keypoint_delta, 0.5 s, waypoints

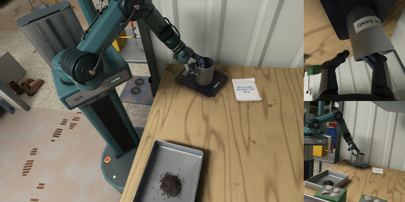R 110 589 643, 59 76 -29, 63 -20 75, 21, tips 0 -18 122, 10 17 123, -10 17 123. Camera 704, -14 76 63, 98 18 0

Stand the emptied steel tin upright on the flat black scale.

R487440506489503485513495514t500491500i500510500m500510500
